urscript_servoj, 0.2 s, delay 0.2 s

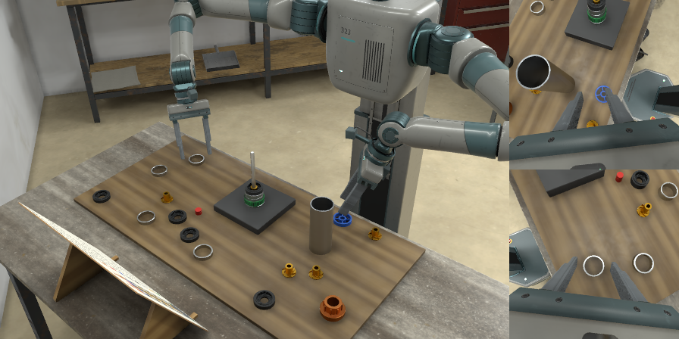R joints 100 76 -122 121 -94 47 -13, 503 -366 946, 22 32 -92, 82 -57 0, 77. L joints 85 59 -96 135 -106 62 16, 480 185 999, 19 -35 -92, -88 -47 0, 51. Torso joints 787. Base. Camera 1461 748 1913, -60 -54 -58, -65 76 -4
servoj([1.7416, 1.3322, -2.1251, 2.1057, -1.6488, 0.8229, -0.2183]) # right
rq_move(102) # right
servoj([1.4825, 1.0349, -1.6830, 2.3503, -1.8533, 1.0767, 0.2828]) # left
rq_move(153) # left
set_torso([0.787])
set_base([0.000, 0.000, 0.0000])

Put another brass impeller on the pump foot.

servoj([1.7413, 1.3304, -2.1251, 2.1039, -1.6482, 0.8235, -0.2181]) # right
servoj([1.4310, 1.2619, -1.7155, 2.3197, -1.7734, 0.9939, -0.0566]) # left
rq_move(159) # left
set_base([0.000, 0.000, -0.0002])
